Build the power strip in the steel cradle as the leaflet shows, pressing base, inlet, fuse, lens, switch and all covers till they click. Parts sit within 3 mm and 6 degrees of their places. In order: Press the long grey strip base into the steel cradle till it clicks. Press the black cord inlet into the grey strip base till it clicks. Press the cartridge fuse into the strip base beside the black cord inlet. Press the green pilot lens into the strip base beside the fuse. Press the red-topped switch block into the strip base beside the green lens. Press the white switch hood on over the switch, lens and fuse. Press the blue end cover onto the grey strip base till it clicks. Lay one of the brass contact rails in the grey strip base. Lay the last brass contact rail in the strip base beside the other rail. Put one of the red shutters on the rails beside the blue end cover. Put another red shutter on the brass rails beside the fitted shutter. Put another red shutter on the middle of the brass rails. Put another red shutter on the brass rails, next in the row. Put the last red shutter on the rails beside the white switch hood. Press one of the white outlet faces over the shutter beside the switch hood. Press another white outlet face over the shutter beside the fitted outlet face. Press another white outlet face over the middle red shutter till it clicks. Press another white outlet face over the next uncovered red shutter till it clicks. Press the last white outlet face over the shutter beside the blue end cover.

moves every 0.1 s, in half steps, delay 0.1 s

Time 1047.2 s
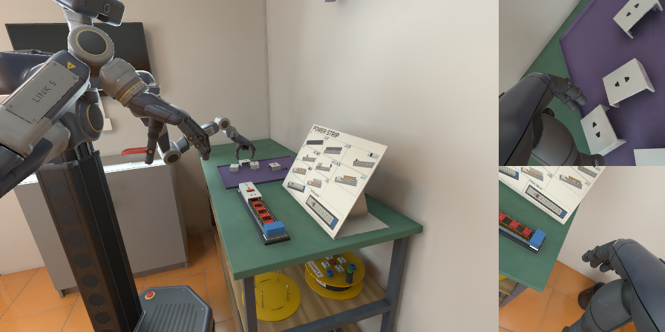C519 R459539374500600500599500517096t515488623i521606624m504606625r487607622l472604602e402533313 L489604576494598519405500469066t515494624i523413625m506413626r490460566l479461560e399580534

L497536500
L497526500
L498512501
hold
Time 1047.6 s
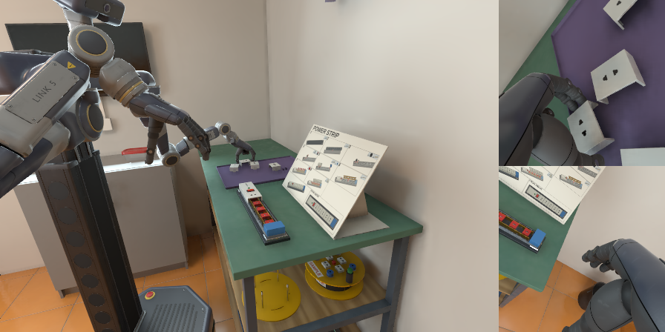C519 R459539374500600500599500517096t515488623i521606624m504606625r487607622l472604602e402533313 L489610576494598519405500469066t515494624i523413625m506413626r490460566l479461560e398582531

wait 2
Lt500495500i500505500m500505500
hold
Lt500495500i500505500m500505500
Lt500496500i500505500m500505500
